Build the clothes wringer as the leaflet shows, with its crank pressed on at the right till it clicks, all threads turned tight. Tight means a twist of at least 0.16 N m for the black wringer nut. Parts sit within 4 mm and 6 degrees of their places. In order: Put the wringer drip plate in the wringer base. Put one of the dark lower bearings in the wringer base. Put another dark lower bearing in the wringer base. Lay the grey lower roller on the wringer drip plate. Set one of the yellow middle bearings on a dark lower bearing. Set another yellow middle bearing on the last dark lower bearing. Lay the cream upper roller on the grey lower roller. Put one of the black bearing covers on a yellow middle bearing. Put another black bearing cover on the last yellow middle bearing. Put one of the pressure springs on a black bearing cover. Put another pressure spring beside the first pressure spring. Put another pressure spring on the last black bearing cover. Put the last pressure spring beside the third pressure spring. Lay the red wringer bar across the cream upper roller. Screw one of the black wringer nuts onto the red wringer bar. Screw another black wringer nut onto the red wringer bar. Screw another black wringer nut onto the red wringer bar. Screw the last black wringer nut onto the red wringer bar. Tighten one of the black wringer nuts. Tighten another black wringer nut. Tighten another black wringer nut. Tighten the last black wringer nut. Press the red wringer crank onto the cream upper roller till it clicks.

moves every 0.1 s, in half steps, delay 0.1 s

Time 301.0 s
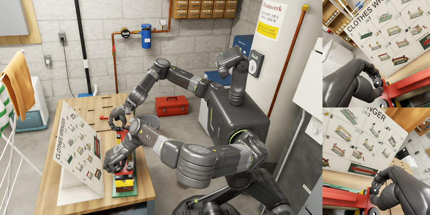C533 R454680485500600499404500527019t514529624i524564625m506563625r490543556l478541551e506627553 L463680418501600500599499515019t515471624i524437625m506437625r490458556l478458551e531613358

R502496499502590499500e477472416 L502498499500588500500
R502496499502584499500e488454416 L502496499500582500500e511522479
R503498501502582499500e496448416 L501498502502580499500e500560477
R503496501499580498500e501450417 L501496502502580499500e487590482
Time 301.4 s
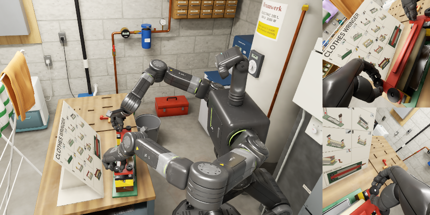C533 R454680485500600500440500580019t514529624i524563625m506563625r490543556l478541551e501622536 L463680418500600499588499452019t515470624i524436625m507436625r490457556l478458551e536619349

R503496501499580498500t503513497i499494499m500494498e501468425 L500498500502580499500t500487496i499506498m499507498e475598497
R501496502500590500500t501505499i499498499m500497499 L501496502500590500500t500495499i499503499m500503499e465598516
R501496502500600500500t500499500i500500499m500501500e490528434 L503496501500600500500t500501500i499500500m500499500e449586543
R503498501500584500500t500499500i500501500e490526450 L503498501502586499500i500499500
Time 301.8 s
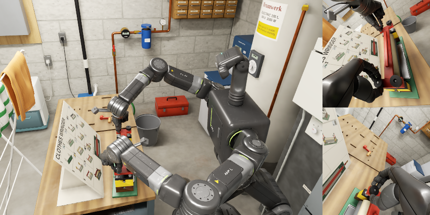C533 R454680485500600500495500600020t514529624i524564625m506564625r490543556l478541551e500616521 L463680418500600499547499412019t516470624i524435625m506436625r490457556l478458551e532637348

R503496501500542500500t500498500i500502500m500502500 L504498502502546499500t499502500i500499500m500498500
R505496501500490500500t500498500i500502500m500501499e506486499 L507496503500492500500t499502500i500499500m500498500
R505494501498438501500t500497500i500503500m500502500e512464523 L505494501497440499500t499504500i500498500m500497500
R504492502500408500500i500502500m500502500 L503492501497408499500
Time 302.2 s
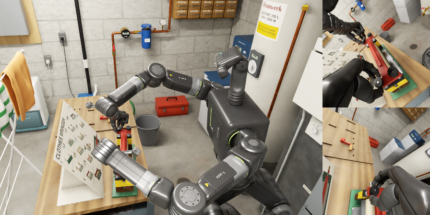C533 R453680485500600500523500597025t514527624i524567625m506567625r490543556l478541551e501615517 L463680418500600500520500402025t515473624i524433626m506433625r490457556l478458551e529642351

R501494502500402500500r500499501l500500501 L502494503500402500500t500502500
R499498503500406500500t501499500i500501500m500501500r500498504l500499503e518472560 L500496504501406502500
R501500502500410500500m500501500r500499503 L500498504501410502500
R501500502500410500500r500498506l501498505 L502498503501410502500m500499500r500501502l500501501e502460503
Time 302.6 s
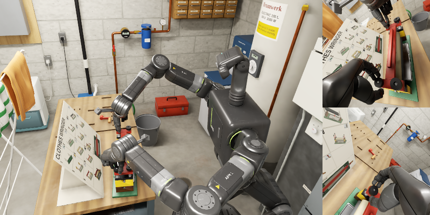C533 R454679485500600500464500593028t514525624i524568625m506568625r490542557l478541552e503610526 L463679418501600499571499430029t515475624i524431626m506432625r490457556l478458551e534638346

R503496501498412501500i500501500r500500504l500500503 L502498503502410499500r500502506l501502505
R502496503498406501500r500500504l500500503 L502498503500402500500r500502504l500502504
R502498503499396498500r500500502l500500502 L501498502500392500500r500501507l501502504e457470552
R502500503499390498500r500500502 L499496503500388500500r500501505l500501504
